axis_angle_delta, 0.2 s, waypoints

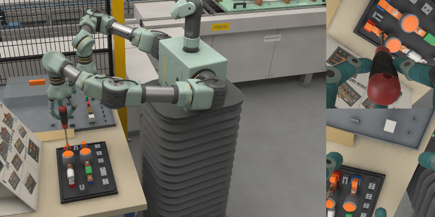R 397 -256 1080, 0 0 -100, -91 42 0, 103, tips 0 -60 146, 52 30 147, -51 30 147. L 550 -90 1100, -1 0 -100, -81 59 1, 26, tips 0 25 146, 17 -9 147, -16 -8 146. Base. Camera 777 1275 2027, -37 -75 -56, -90 43 3

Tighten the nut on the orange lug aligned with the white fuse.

right rotation: 0.59 0.11 0.80 0.5; gripper: 10.4; thumb: 0.0 0.0 0.0; index: 0.0 0.0 0.0; middle: 0.0 0.0 0.0
left position: 0.1 -0.3 -0.5; rotation: 0.00 0.00 -1.00 23.4; gripper: 1.1; thumb: 0.1 -2.3 -1.0; index: -2.0 2.0 -1.5; middle: 1.1 0.8 -0.6
base: 0.0 0.0 0.0
